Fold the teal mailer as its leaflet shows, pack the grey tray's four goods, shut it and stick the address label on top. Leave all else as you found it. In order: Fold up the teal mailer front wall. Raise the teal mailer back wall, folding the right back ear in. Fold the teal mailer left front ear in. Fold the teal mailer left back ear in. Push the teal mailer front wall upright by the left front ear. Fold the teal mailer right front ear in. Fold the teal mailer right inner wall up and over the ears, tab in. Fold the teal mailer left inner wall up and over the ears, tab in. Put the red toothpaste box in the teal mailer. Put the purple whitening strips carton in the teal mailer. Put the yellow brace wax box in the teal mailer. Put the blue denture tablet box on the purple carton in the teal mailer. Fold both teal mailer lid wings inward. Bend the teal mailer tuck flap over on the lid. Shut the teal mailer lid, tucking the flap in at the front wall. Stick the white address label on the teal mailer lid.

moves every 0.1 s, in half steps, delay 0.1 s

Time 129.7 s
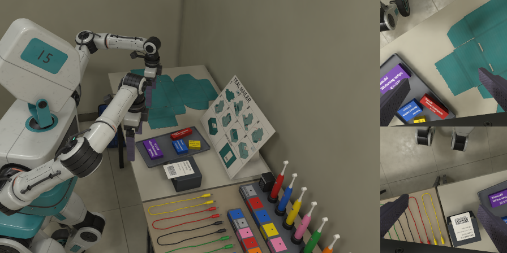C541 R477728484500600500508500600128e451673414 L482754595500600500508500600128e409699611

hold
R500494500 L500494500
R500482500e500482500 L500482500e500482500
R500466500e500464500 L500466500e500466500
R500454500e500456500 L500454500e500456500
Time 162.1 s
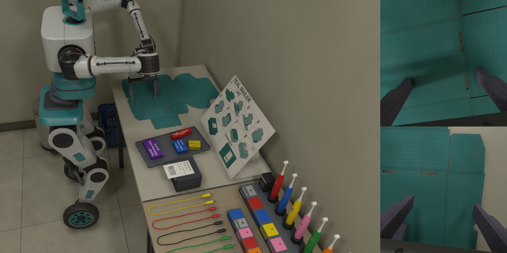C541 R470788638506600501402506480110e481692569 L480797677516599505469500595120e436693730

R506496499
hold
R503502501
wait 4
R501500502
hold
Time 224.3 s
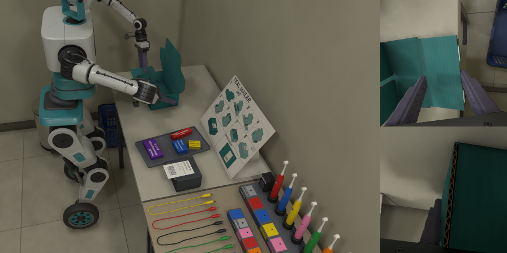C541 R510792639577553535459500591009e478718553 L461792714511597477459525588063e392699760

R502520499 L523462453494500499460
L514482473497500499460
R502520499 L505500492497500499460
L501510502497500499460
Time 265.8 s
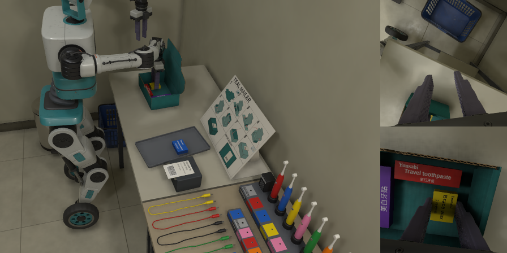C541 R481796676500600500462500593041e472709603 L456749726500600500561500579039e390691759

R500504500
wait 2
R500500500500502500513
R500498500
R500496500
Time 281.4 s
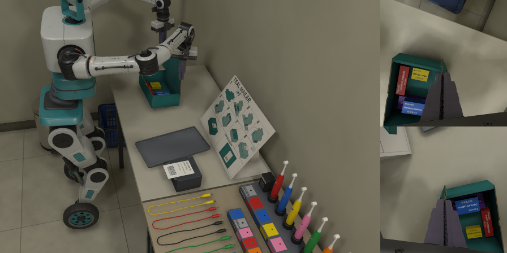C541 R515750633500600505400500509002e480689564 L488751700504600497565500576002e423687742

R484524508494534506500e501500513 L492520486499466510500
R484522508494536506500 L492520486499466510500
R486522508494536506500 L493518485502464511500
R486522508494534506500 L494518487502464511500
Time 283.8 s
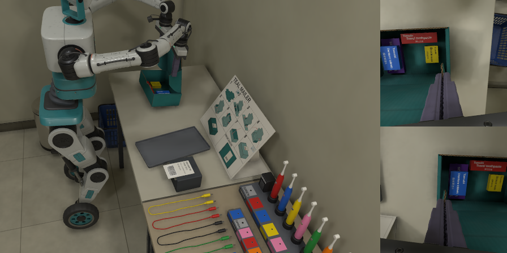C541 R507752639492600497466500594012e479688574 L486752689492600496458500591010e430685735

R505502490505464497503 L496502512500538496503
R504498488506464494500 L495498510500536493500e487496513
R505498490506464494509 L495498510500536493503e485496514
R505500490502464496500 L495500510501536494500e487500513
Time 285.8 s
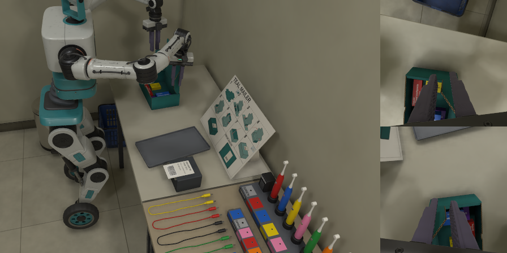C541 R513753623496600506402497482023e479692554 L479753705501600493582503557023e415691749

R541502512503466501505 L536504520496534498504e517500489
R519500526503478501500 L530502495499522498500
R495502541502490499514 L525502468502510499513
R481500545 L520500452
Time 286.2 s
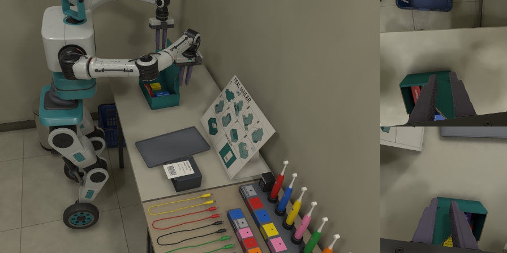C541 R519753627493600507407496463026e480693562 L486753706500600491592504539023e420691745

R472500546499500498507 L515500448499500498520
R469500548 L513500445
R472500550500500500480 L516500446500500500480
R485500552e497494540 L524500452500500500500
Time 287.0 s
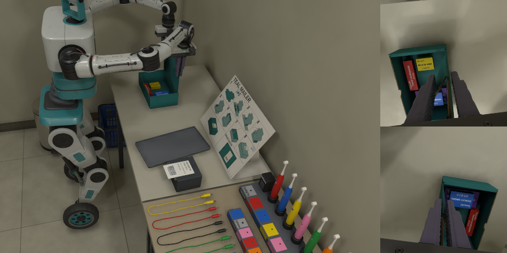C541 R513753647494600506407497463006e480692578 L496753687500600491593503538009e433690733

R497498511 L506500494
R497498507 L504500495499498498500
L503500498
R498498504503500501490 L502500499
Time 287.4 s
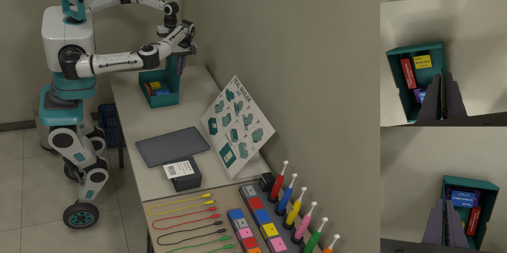C541 R513753648495600506407497463006e480692579 L497753687500600491593503537009e433690733

R498498504503500501511 L500500500499498498510
R492500503 L495500496499498498508
R485500502501500502527 L492500491497498499524
R480500503501500502500 L490500487
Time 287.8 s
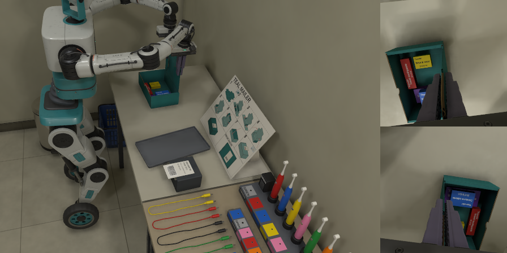C541 R512753648494600506408497462018e480692578 L496753686501600491593503537019e433690733

R487500494501500502533 L485502495500498500531
R497500469 L473500517
R506500442500502500491 L461500543500498500524
R520500431 L465500564
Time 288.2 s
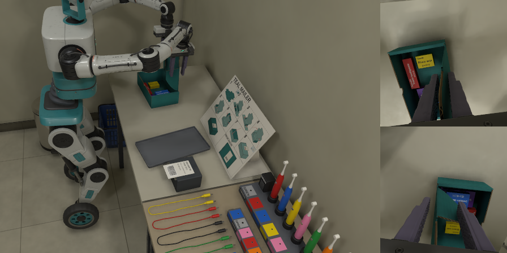C541 R511753642494600507407497462051e481693570 L491753690501600491592502538017e428690738

R528500435500500500500e500498451 L474500568e459500537
R522500460e498496471 L487500543
Re499496494 L497500514
R502500499
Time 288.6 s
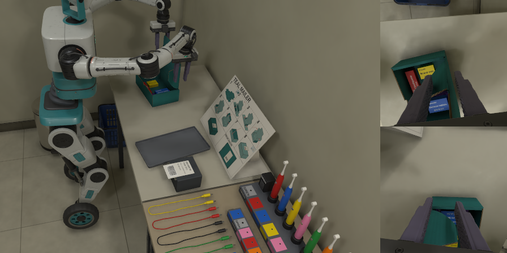C541 R515753633494600507407497462041e480692564 L488753699501600491592502538041e422690744

hold
hold
L500500500
hold
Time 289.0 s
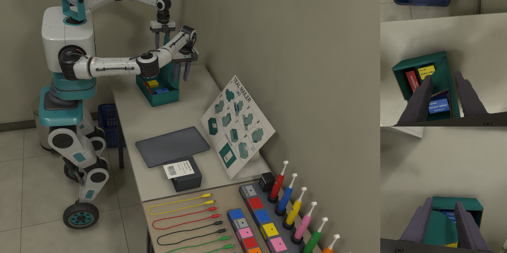C541 R515753633494600507407497462041e480692564 L488753699501600491592503538041e422690744

hold
R473528502515496505511 L485472526
R447554502531492512521 L472444550
R436562500536490513500 L475432544501490502500
R437560504533490512521 L488428526503478501496e485466502
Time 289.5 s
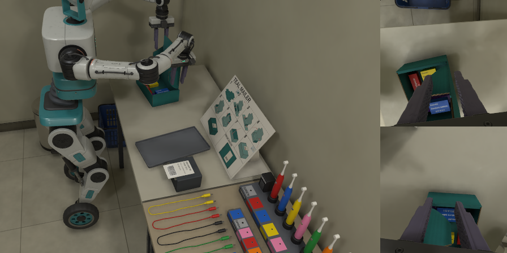C541 R508761633489597521409499459056e479701551 L484745706501600491592502539041e417688747

R448562511525494510500 L499422517506470501500e495456492
R462560519517496508500 L503416512506468501494
R475556520 L514422500506468501500
R487548517 L528430485507472503500
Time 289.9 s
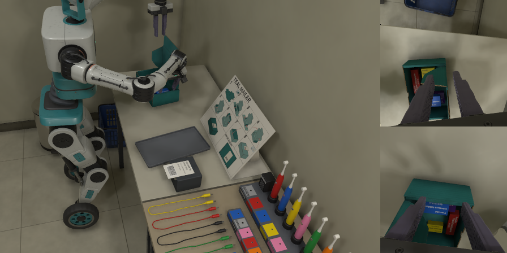C541 R497774636482591536411500454066e477711544 L484728709502600495581501559035e418679744

R495538510 L543444464507476503500
R499530503 L554458447507478503500
L559480435505478504500
R501520497 L561502427501478502500e556486420
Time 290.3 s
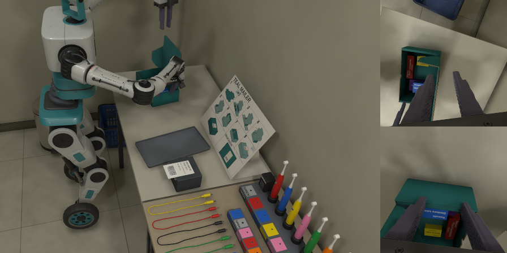C541 R496779638481591537411500454066e477713546 L493716700500600499568500573035e430672728

L559518425500480500500
L554520431502482499500
L533516458
L513506487499496498500
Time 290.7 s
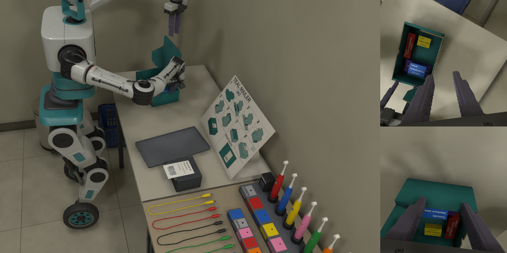C541 R496779638481591537411500454066e477714545 L505720685499600500557500582035e439672713

hold
hold
hold
hold
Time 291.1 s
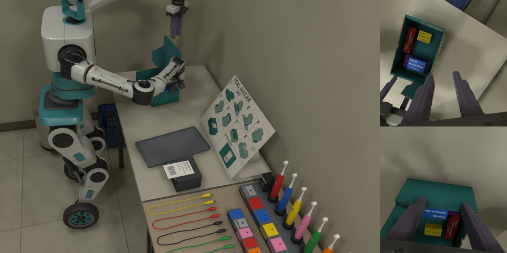C541 R496779638481591537411500454066e477714545 L505720684500600500556500583035e439673714

L503502501
L504502500
hold
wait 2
L500512500
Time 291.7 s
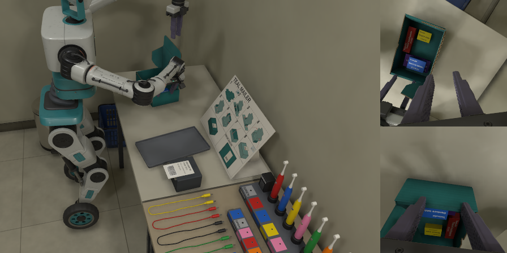C541 R496779638481591537411500454066e477714545 L505720684500600500556500583035e439673714

L499522498500502500505
L497526499
L493524497500502500516
L486518492
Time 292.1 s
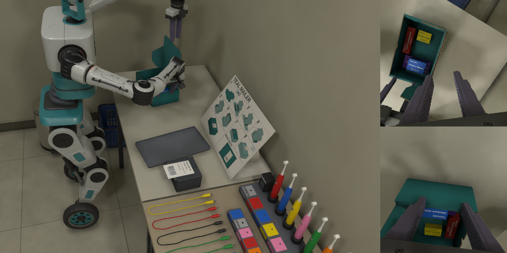C541 R496779638481591537411500454066e477714545 L504725684500600500558500582051e439675717

L476512489501500502528
L470516490e485496521
L469522488501500502527
L468524494
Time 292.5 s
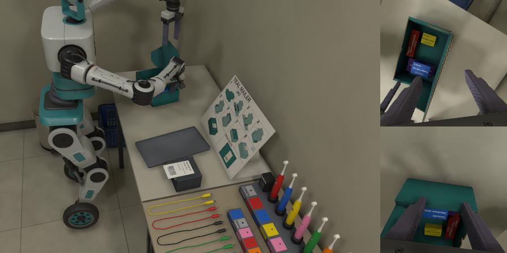C541 R496779638481591537411500454066e477714545 L498727681500600501558500582098e436674721

L468532498498500501511
L474544500
L479552501
L487556501500500500500
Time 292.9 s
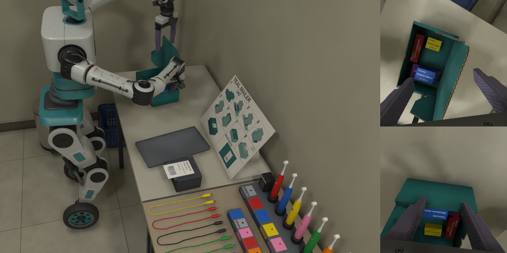C541 R496779638481591537411500454066e477714545 L491736681500600500558500582109e433678728

L489556502500500500483e495516515
L489552497503502498500
L486544490507504496469
L481532481510506494500
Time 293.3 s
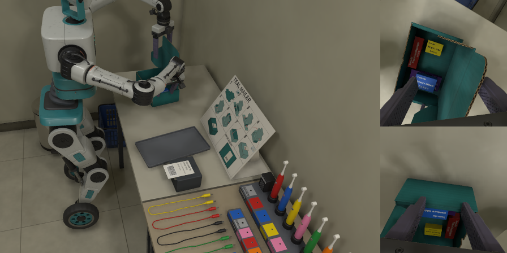C541 R496779638481591537411500454066e477714545 L488747680502600503559496581079e433681730

L472524475510506494491
L469526472503504498500
L470534474495502503500
L473540479
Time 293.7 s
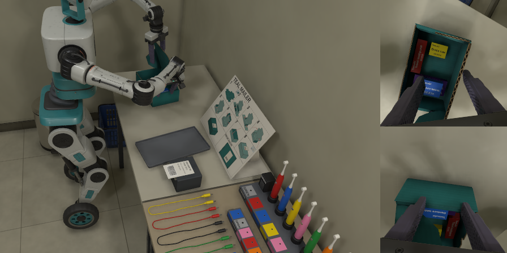C541 R496779638481591537411500454066e477714545 L482753675505600506561492579070e433682730

L475540483499500503496
L480542487508498495500
L486544490516498488500e513494480
L491546494517496489500
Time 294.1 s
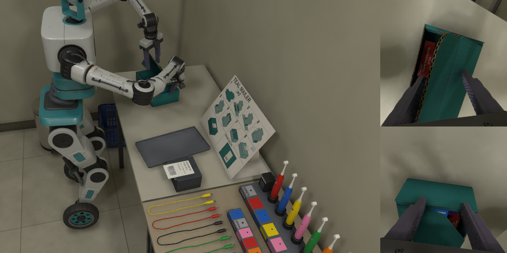C541 R496779638481591537411500454066e477714546 L477761672511599513560483578068e435683728

L495544496512494493506
L496544498506496499500
L497544499
L494544499490502511500
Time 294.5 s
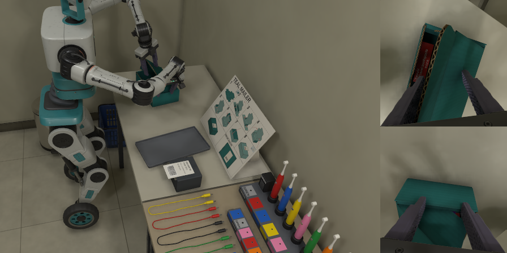C541 R496779638481591537411500454066e477714546 L476768671516597520558474577075e438684724

L492540498483506515500
L492530498484506512500
hold
hold
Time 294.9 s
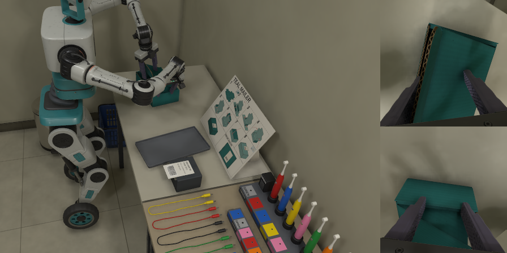C541 R496779638481591537411500454066e477714546 L474772670512598514563481576075e437688727

L504512502494498506500
hold
hold
R501524497 L503488498489504509504
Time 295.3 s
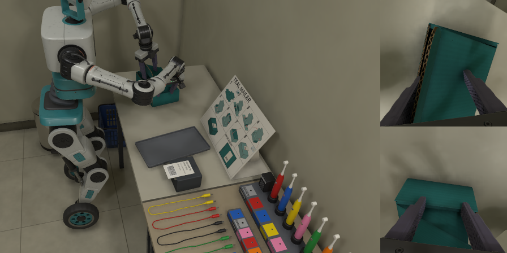C541 R496779638481591537411500454066e477714546 L474772670512598514562482576074e437688727

R501528497 L507464496485510514509
L508450490482512516500
L508446490483512515512
R501530497 L511442495489516512500e492480503
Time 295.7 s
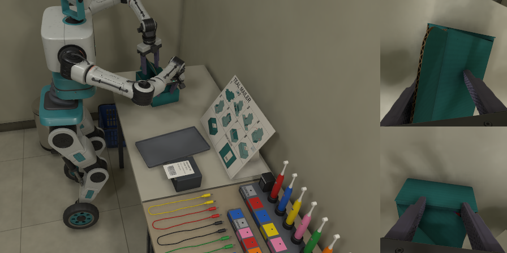C541 R496779638481591538411500454066e477714545 L475762668503600503570495571087e435686730

L515440502493520507503
R501530497496500498500 L520438506497524502500
L522438510500526500500
L529432505502528499500
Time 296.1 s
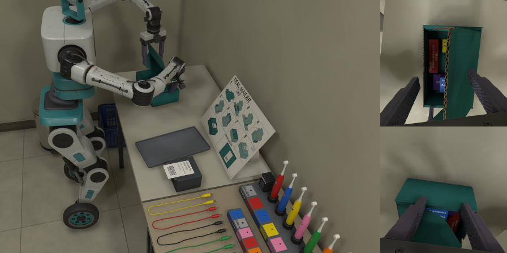C541 R496779638480590538411500454066e477714545 L479748669501600500581499558090e433682729

L534430502504526495500
L524456501502516496500
hold
hold
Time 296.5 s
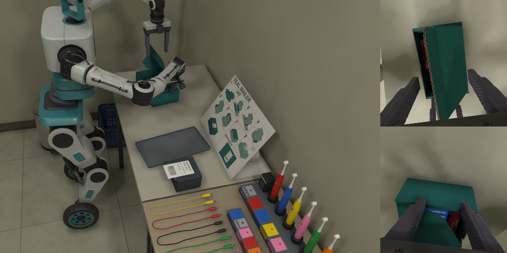C541 R496779638480590538411500454066e477714545 L483738670503600501588497547090e434678727

L503504501
hold
hold
hold
L504504502
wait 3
L493510497505498492460
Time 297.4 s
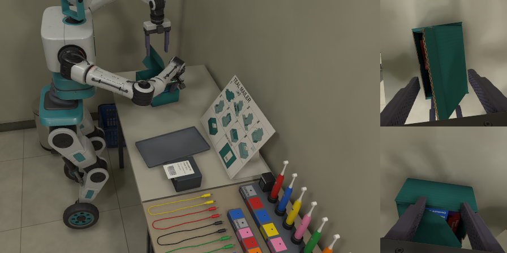C541 R496779638480590538411500454066e477714545 L483738670503600501588497547090e434678727

L486516492508498486460e490484504
L490514495505498490460
L500508500503500498460
L504508502501500502460
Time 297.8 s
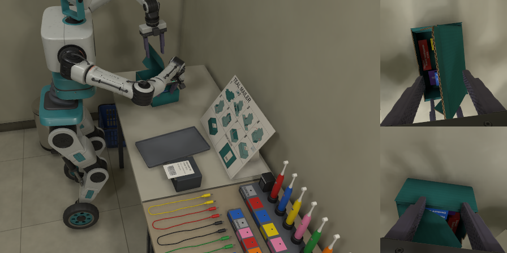C541 R496779638480590538411500454066e477714545 L480740669511599505587488548051e433676728

L504508502500500500460
L503504501500500500462
L503502501
hold
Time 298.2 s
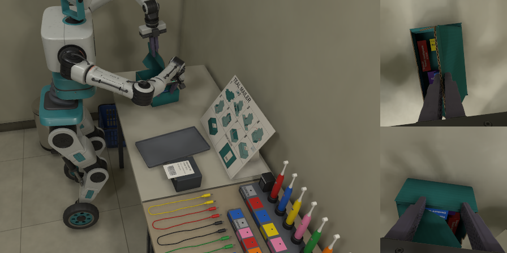C541 R496779638480590538411500454066e477714545 L481741669511599506587488548002e433677728

hold
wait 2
L516492507506498487500
L527486514514498473500
L534484517518498468500
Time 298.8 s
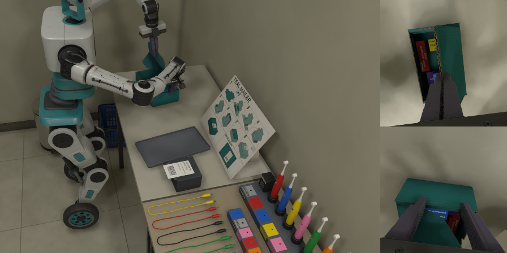C541 R496779638480590538411500454066e477714546 L482740670518598510586480547002e432674728

L537486517519498467500
L538490519519498467500
L539494521519498467500
L539498521519498467500
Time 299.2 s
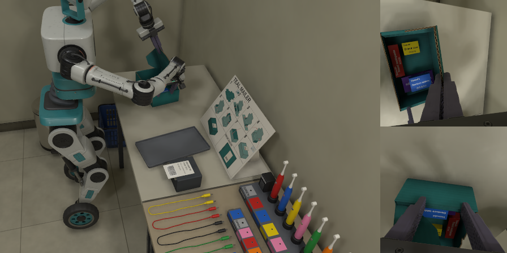C541 R496779638480590538411500454066e477714546 L489737673541588522578453542002e431671726

L539504521521498466500
L540508522521498466500e511492479
L541512524519498467500
L541516524519498467500
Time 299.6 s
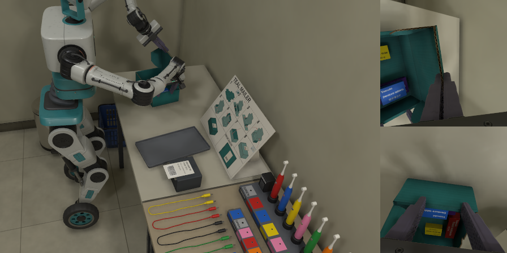C541 R496779638480590538411500454066e477714546 L497737677562571533562429534002e433670723

L537518522519498470500
L526516515513498483500
L511510507504498495500
hold
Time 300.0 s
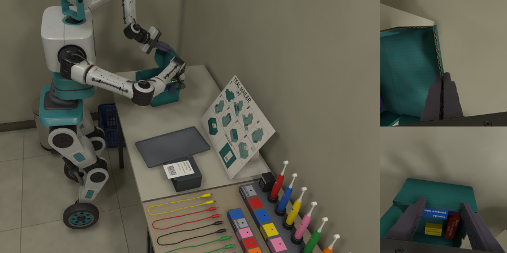C541 R496779638480590538411500454066e477714546 L502739680574554540547416526002e436672720

hold
L490500495492498514523
L474490485486500527540
L463480478484500531540
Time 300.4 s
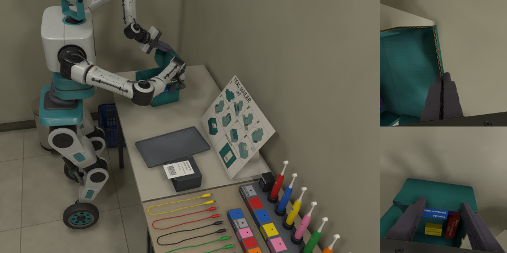C541 R496779638480590538411500454066e477714545 L500738679570561538553420529002e434671722

L458472474484500531540
L456460475483500529540
L460454478483500529530e478474507
L466450483485500528500
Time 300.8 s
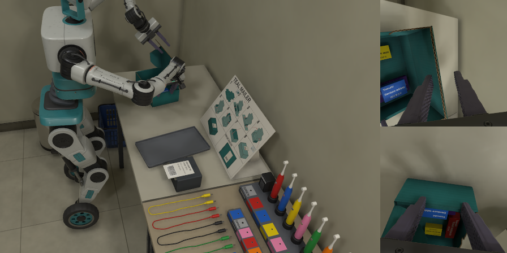C541 R496779638480590538411500454066e477714545 L490731674553580528570439538042e429666725

L475452490485498528511
L490470499483488525500
L504490507482480521500
L513500513484476519500
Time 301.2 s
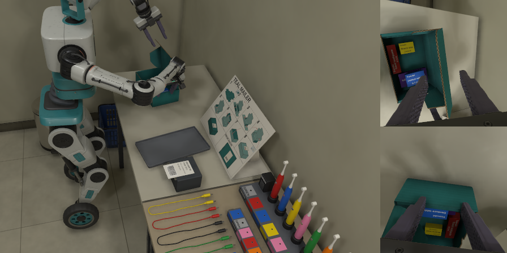C541 R496779638480590538411500454066e477714545 L486722672535591520578460548059e428665725

L518502517484474519500
L521504518484474519497
L521502518483476518500
L518502517484476517500
